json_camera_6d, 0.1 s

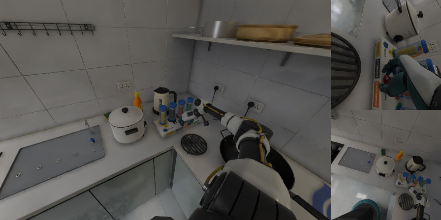R 149 106 865, -3 57 82, -100 -1 -3, 28, tips 15 25 124, 24 68 126, 7 69 125, -10 40 66, -21 39 60. Base. Head -45 34. Camera 1465, 2 -81 -58
{"arm": {"position": [0.149, 0.106, 0.865], "rotation": [0.006, 0.820, -0.572, -1.000, -0.011, -0.027], "gripper": 0.028, "thumb": [0.015, 0.025, 0.124], "index": [0.024, 0.068, 0.126], "middle": [0.007, 0.069, 0.125], "ring": [-0.010, 0.040, 0.066], "little": [-0.021, 0.039, 0.060]}, "base": [0.000, 0.000, 0.000], "head": [-0.787, 0.591]}

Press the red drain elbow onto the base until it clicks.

{"arm": {"position": [0.152, 0.104, 0.866], "rotation": [0.007, 0.820, -0.572, -1.000, -0.010, -0.027], "gripper": 0.028, "thumb": [0.015, 0.025, 0.124], "index": [0.024, 0.068, 0.126], "middle": [0.007, 0.069, 0.125], "ring": [-0.010, 0.040, 0.066], "little": [-0.021, 0.039, 0.060]}, "base": [0.000, 0.000, -0.001], "head": [-0.786, 0.592]}
